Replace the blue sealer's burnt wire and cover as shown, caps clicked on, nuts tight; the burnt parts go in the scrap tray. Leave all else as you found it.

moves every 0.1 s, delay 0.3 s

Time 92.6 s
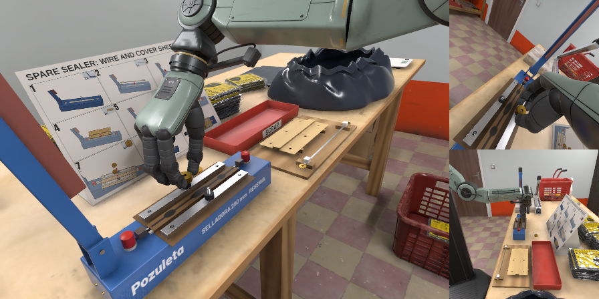C528 R477561349500600500435500424020t520535649i531574650m508573650r486551567e564497332

R501500499500535500500t499500500r500498508
R500500500501534501500r500499506
R500501500501532501500
R501501500501531500500t500501500r500500502
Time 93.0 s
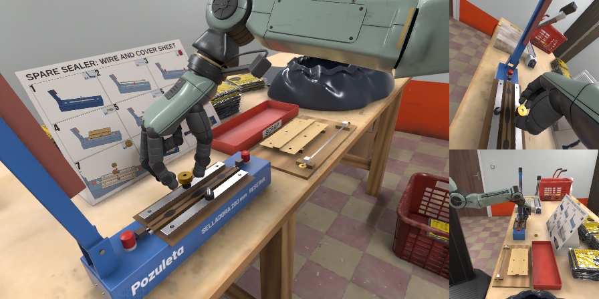C528 R477561348501600499405500468029t520531649i531580650m508579650r487549574e578508322

R501500499501530500500
R500500499501530500500r500500501
R500500500501530500500
R500500500501530500500
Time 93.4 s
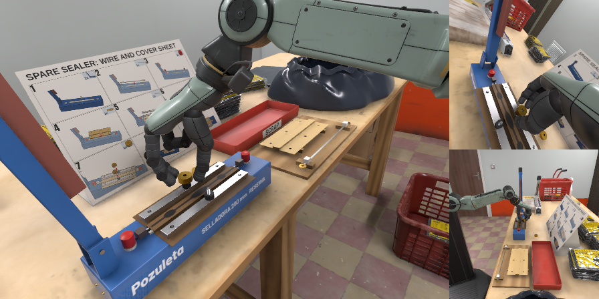C528 R477562349500600499401500516028t519532649i531580650m508579650r487548579e585513314

R500500500501530500500
R500500500500530500500
R501500500500531499500
R500500500501532499500
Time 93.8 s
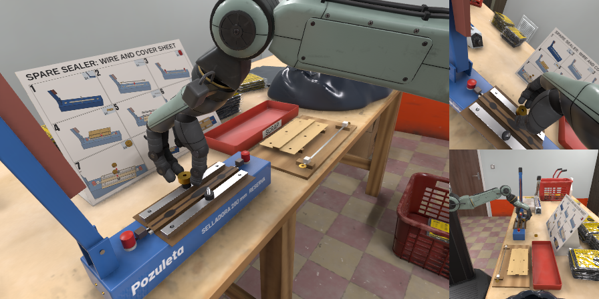C528 R477562348500600499418500558028t520533649i531580650m508579650r487549580e587514309

R499499499501534499500
R500500499501536499500
R500500500501536499500
R500499500500535499500
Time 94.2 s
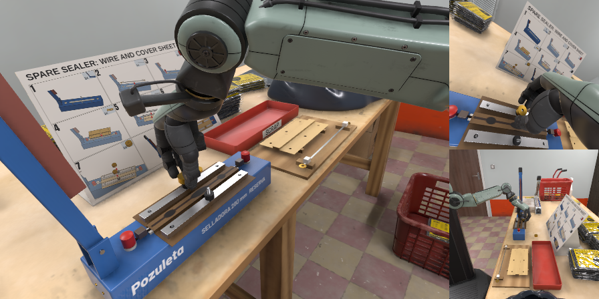C528 R477562348500600499454501589028t520533649i531580650m508579650r487549580e581512307

R500499500500526499500
R500499500501512499500
hold
hold
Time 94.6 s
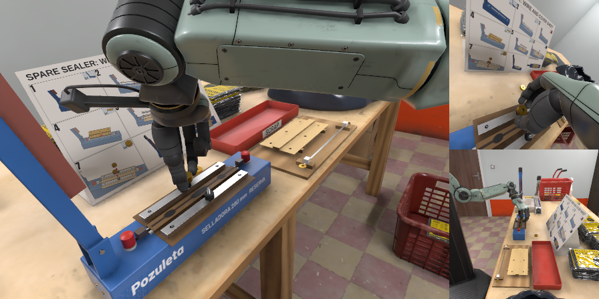C528 R477562348499600499505501600028t520533649i531580650m508579650r487549580e567505306

R501499500500500500500
R500500500
Rt500504500i500496500m500497500
R500500500500499500500t500505500i500495500m500495500
